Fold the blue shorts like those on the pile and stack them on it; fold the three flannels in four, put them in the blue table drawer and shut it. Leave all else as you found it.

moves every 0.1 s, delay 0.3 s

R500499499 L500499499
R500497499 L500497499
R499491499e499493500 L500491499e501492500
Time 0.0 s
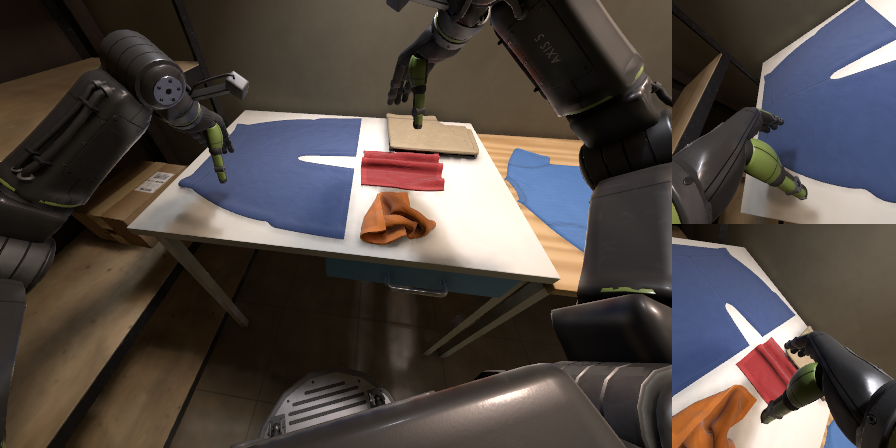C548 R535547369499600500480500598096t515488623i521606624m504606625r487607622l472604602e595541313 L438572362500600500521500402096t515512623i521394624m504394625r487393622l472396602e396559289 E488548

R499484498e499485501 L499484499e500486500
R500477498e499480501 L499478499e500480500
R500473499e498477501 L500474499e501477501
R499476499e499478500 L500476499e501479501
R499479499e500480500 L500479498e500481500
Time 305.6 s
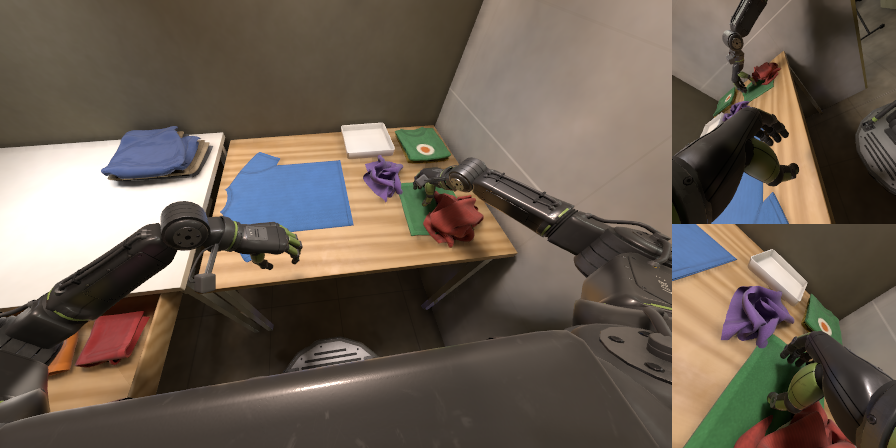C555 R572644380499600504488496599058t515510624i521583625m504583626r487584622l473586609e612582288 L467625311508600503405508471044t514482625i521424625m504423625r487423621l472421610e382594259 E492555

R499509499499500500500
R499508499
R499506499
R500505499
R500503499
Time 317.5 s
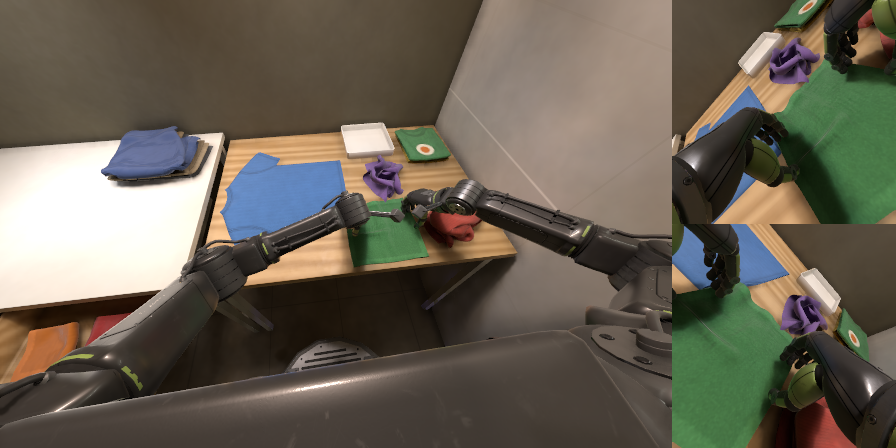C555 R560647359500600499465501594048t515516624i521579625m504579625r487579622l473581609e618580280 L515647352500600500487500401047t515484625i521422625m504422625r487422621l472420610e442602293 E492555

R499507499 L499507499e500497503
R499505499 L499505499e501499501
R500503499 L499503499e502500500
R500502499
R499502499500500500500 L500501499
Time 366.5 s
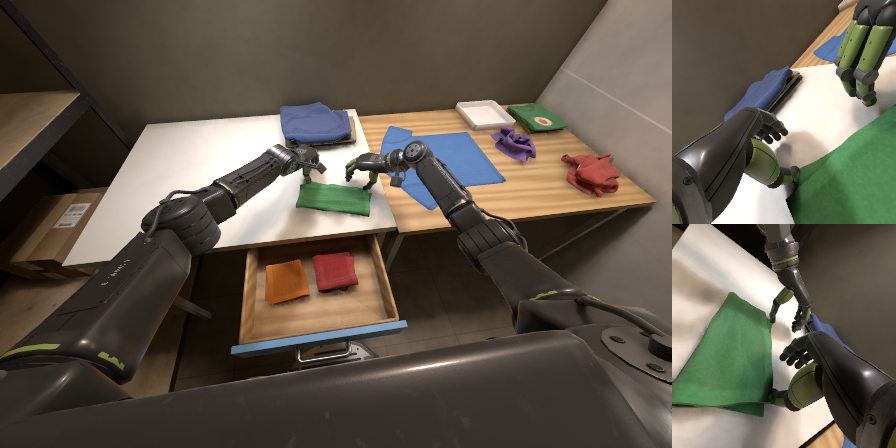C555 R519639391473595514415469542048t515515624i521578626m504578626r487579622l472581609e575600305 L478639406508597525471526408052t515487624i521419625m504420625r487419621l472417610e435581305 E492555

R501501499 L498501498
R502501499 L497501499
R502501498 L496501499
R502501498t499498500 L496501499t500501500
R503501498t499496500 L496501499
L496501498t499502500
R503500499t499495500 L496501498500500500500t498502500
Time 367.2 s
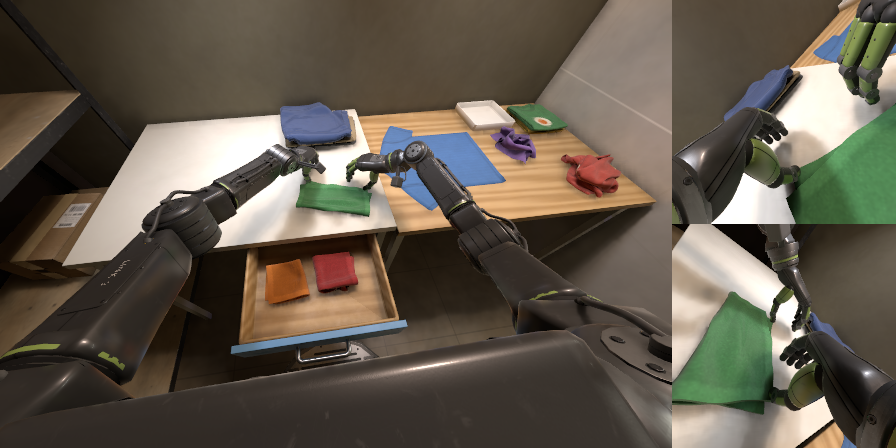C555 R520639391473595514415469542045t515518624i521578626m504578626r487579622l472581609e575600305 L478639406508597525471526408051t516486624i521419625m504420625r487419621l472417610e435581305 E492555

Rt499494500 L496501499
R503500498 L495501499
Rt499494501 Lt497503500
R502501498 L495501498
R502501499 Lt496503501
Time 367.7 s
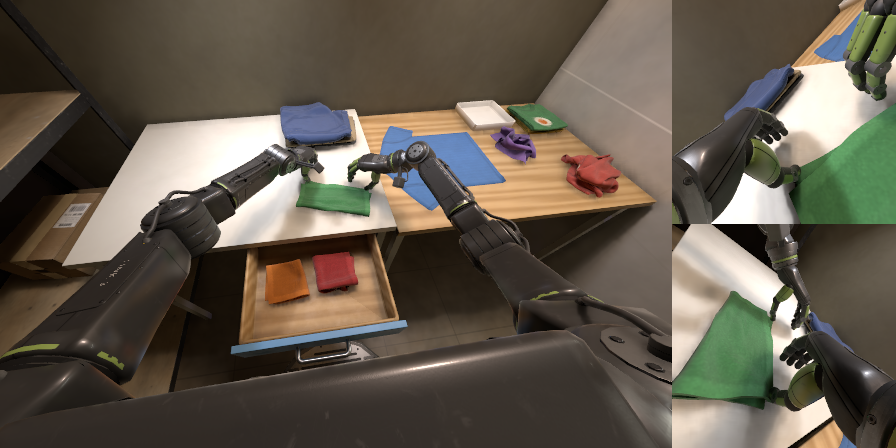C555 R521639391473595514415469542047t515517624i521578626m504578626r487579622l472581609e576600304 L477639406508597524471526408051t517486624i521419625m504420625r487419621l472417610e435581305 E492555

R503501499 L495501499
R503501498
R503501498t500494500 L495502498t497503500
L496502498
hold
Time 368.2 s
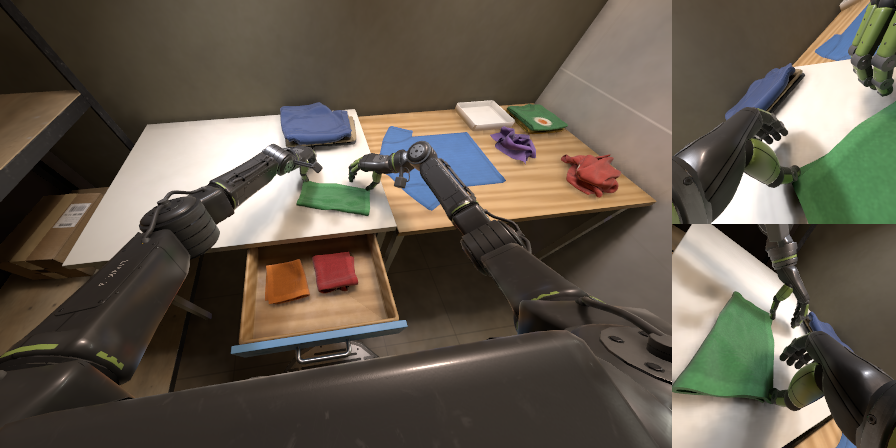C555 R522639391473595514415469542047t515516625i521578626m504578626r487579622l472581609e577600304 L476639406508597524471526408052t515486625i521419625m504420625r487419621l472417610e435581305 E492555

R501497499 L497497498t497503499
R500492499 L497492498e494494501
R497487497 L497487497
R493483495t500501500e505495502 L497484495t501499500
R491483494t500504500 L497483494t502498500
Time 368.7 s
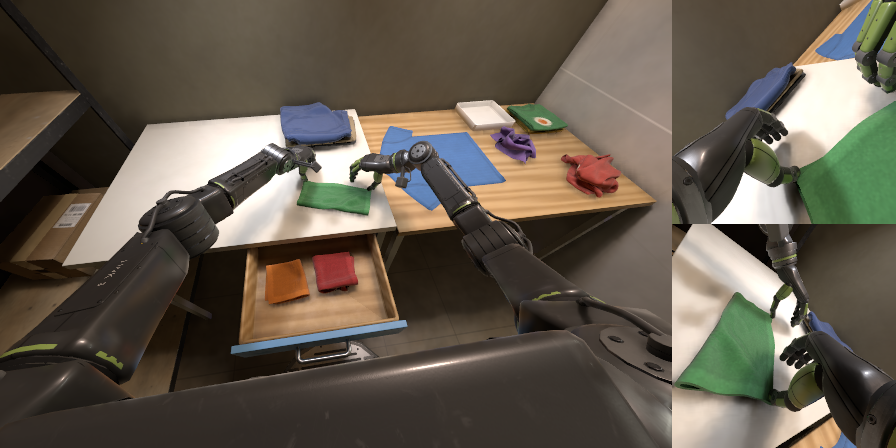C555 R523639390473595514415469542049t515514625i521578626m504578626r487579622l472581609e577600304 L475639406508597524471525408053t514487625i521419625m504420625r487419621l472417610e434581305 E492555

R491484495 L497485495
R495491496t500503500 L498491497
L499496498t501499500
hold
hold
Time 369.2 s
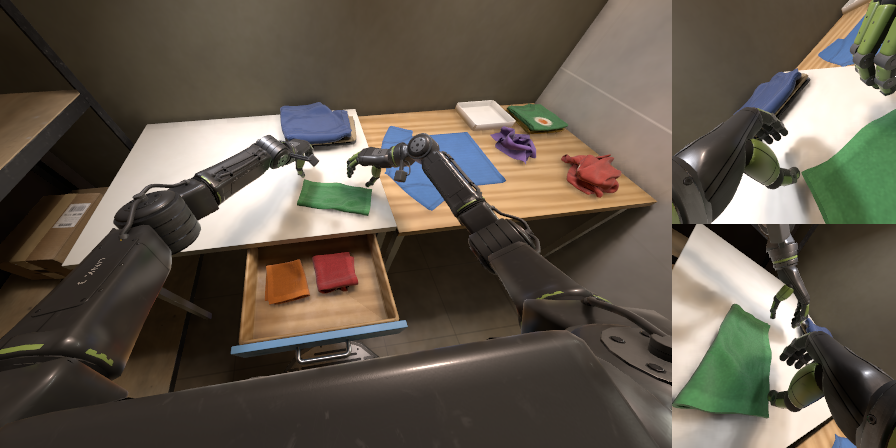C555 R519631389473595514415469542049t515514625i521578626m504578626r487579622l472581609e580598304 L474632405508597525471526408053t514488624i521419625m504420625r487419621l472417610e427577305 E492555

R498498498500499500500 L495497495501499500500
R496498498499499499500 L491495491
R495498497499498498500 L487494487501499499500
R495499496499498497500 L485493486502499499500
R494499496499498497500 L483493484502499499500
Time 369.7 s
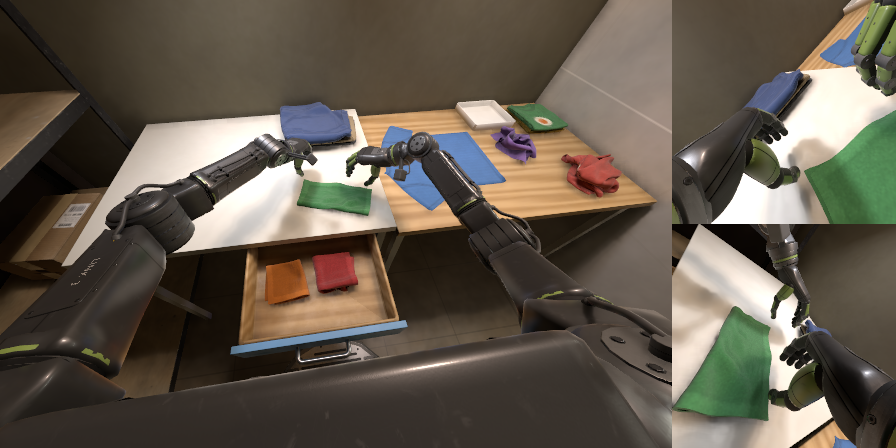C555 R518631388473595513414470542048t515515625i521578626m504578626r487579622l472581609e579598304 L472631403507596525472526408052t515487624i521419625m504420625r487419621l472417610e423577303 E492555

R493498496499498497500 L482492482502499499500
R493498496499497496500 L480492480503498499500
R492498495499497495500 L479492478503498500500
R491498495498497495500 L478492476502499499500
R490498494498497496500 L478491475502499499500e471499479
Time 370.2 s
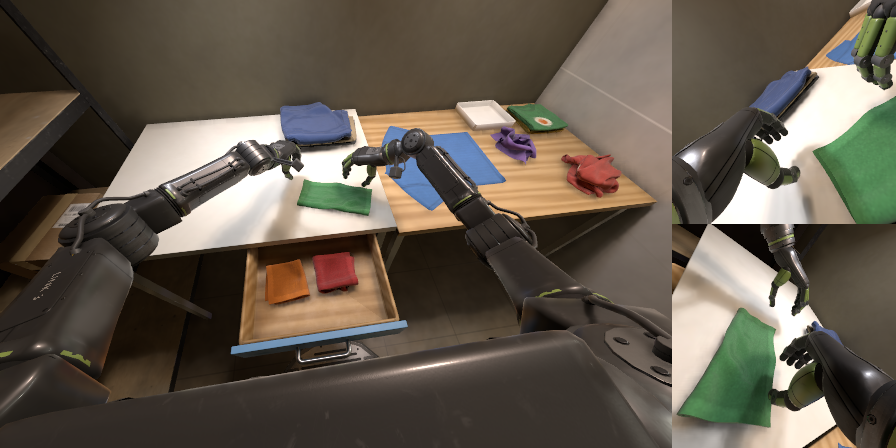C555 R516631386478597510411476538048t515515625i521578626m504578626r487579622l472581609e578596306 L463627395508595530475531408052t515487624i521419625m504420625r487419621l472417610e408579296 E492555

R489499494498496496500 L478492473503498499500e472500477
R489499494498496495500 L479492472504499499500e473502475
R488500493499496495500 L479494471504499499500e474502473
R487501492499496496500 L480494470504499499500
R485502491499495496500 L481493470504499499500
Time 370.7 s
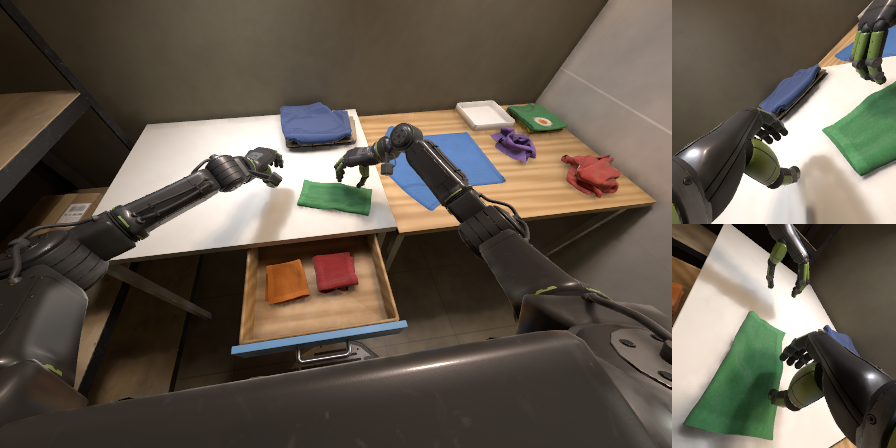C555 R511631384487599505407486533048t515515625i521578626m504578626r487579622l472581609e574594310 L451623381509593536478537410052t515487624i521419625m504420625r487419621l472417610e391580284 E492555

R485505491499495495500 L482494471504500499500
R486507491499495495500 L483495472503500499500
R488507493499496496500 L485496473503499499500
R491506495499496496500 L487496474503499499500
R494506496499496497500 L488496476503500500500
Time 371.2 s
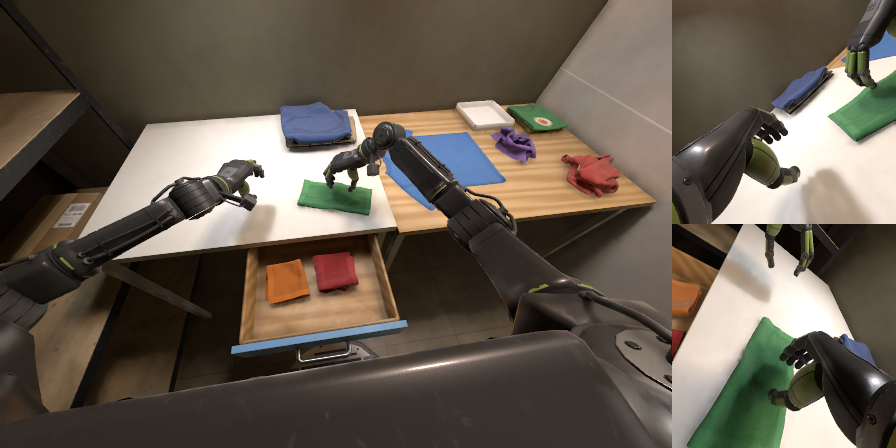C555 R503633380495600502403495525048t515515625i521578626m504578626r487579622l472581609e568593312 L440620366510590543480544412052t515487624i521419625m504420625r487419621l472417610e379580267 E492555

R497506497500498498500 L490497479503500500500
R499506498500499499500 L492497481502499500500
R500506499 L494498483501499500500
R501506499 L495497487501500499500
R501506499 L498498493
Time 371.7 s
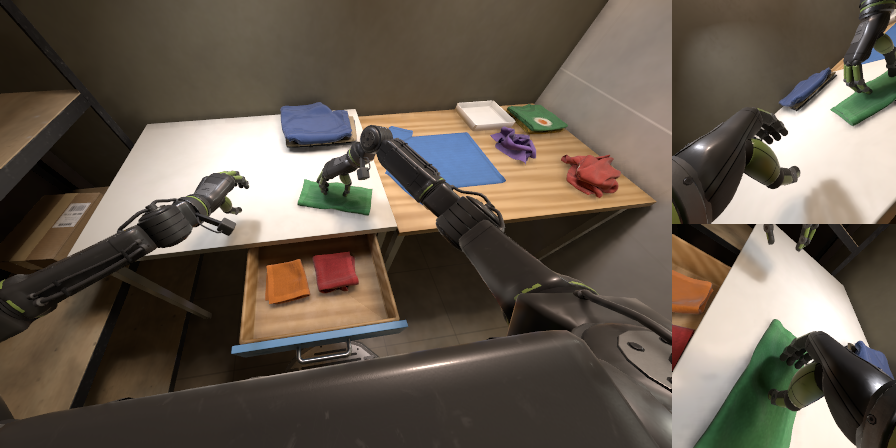C555 R500637378500600500402500520048t515515625i521578626m504578626r487579622l472581609e564592313 L434618355511587547481549415052t515487624i521419625m504420625r487419621l472417610e374579256 E492555

R500505499 L500499497501500500500
R500504499
R501503499
Rm500501500
hold
